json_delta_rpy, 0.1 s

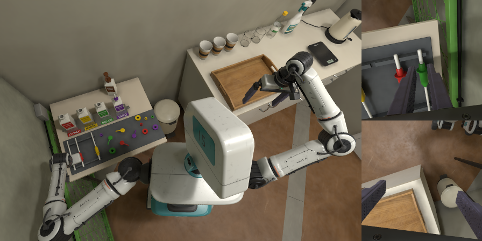R 360 -289 521, 0 0 -100, 0 100 0, 128. L 125 628 71, 9 21 -97, -44 88 15, 21. Base. Camera -59 140 1231, 39 -10 -91, 2 -99 12

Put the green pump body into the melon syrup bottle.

{}
